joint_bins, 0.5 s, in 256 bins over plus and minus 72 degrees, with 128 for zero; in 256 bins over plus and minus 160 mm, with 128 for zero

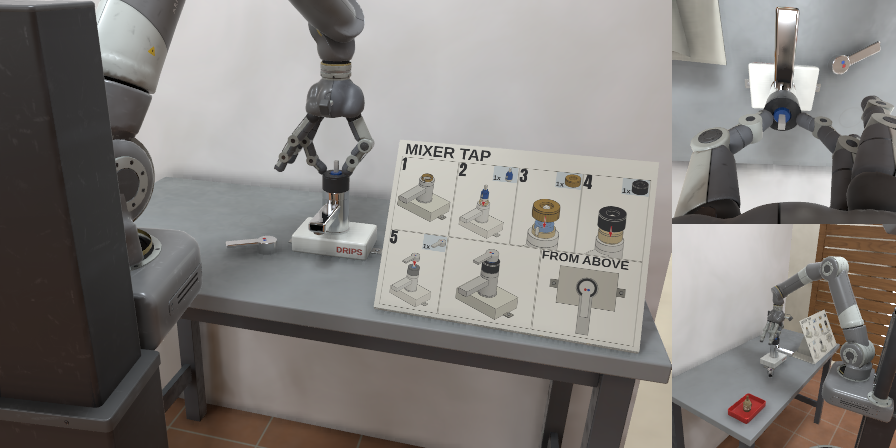R joints 24 25 -1 98 -18 67 -127, 558 -229 180, 1 0 -100, 11 99 0, 31, tips 0 -27 173, 30 106 171, 0 27 176, -30 106 171. Torso joints 713. Camera -601 -402 528, 92 13 -38, 15 -99 1

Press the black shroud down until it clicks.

128 126 128 127 127 131 127 52 128 115 132 128 134 124 128 146 134 128 135 123 128
